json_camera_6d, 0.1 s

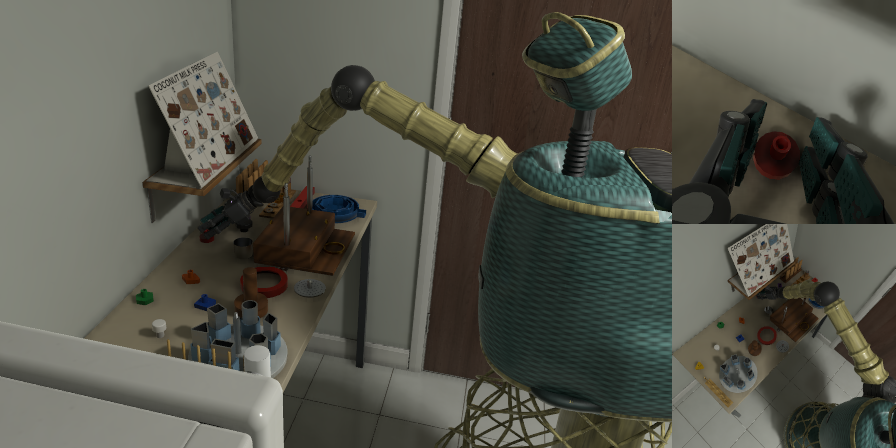R -406 8 2047, -83 50 24, -2 -45 89, 44. Camera 1005, 2 -89 -46
{"arm": {"position": [-0.406, 0.008, 2.047], "rotation": [-0.556, -0.736, -0.387, -0.019, -0.455, 0.891], "gripper": 0.044}}

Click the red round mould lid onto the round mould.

{"arm": {"position": [-0.412, 0.011, 2.049], "rotation": [-0.553, -0.738, -0.387, -0.017, -0.455, 0.890], "gripper": 0.044}}
